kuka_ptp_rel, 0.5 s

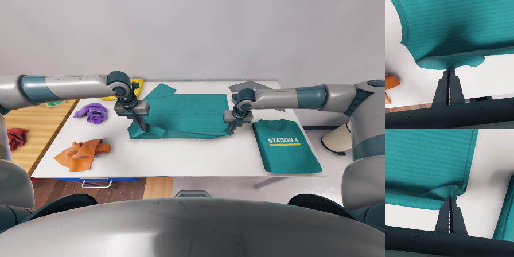R joints 79 45 -105 118 -111 74 -103, 509 -213 887, 5 0 -100, 1 -100 0, 3. L joints 84 52 -99 123 81 -81 73, 484 254 964, -4 0 -100, 1 -100 0, 4. Torso joints 805. Base. Head 0 57. Camera 125 0 1516, 54 0 -84, 0 -100 0

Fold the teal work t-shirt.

R: PTP_REL {A1 0.75, A2 -3.22, A3 1.42, A4 -10.66, A5 9.70, A6 1.19, A7 -9.55}
R: GRIP(0.0)
L: PTP_REL {A1 0.21, A2 -4.87, A3 1.28, A4 -13.74, A5 3.56, A6 -0.38, A7 -9.21}
L: GRIP(0.5)
